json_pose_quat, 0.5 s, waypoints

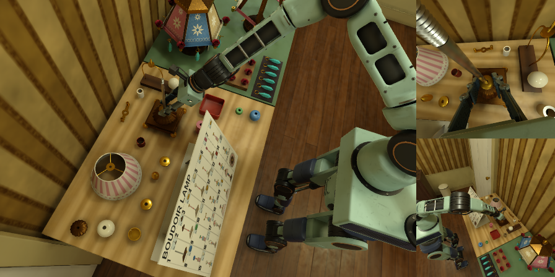R 673 -94 92, 55 16 -82, 26 -96 -1, 36. Base. Camera 457 373 929, 3 -43 -90, -95 -30 11
{"arm": {"position": [0.673, -0.094, 0.092], "rotation": [0.043, -0.946, -0.126, -0.295], "gripper": 0.036}, "base": [0.000, 0.000, 0.000]}

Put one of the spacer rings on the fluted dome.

{"arm": {"position": [0.675, -0.095, 0.093], "rotation": [0.042, -0.945, -0.126, -0.299], "gripper": 0.049}}
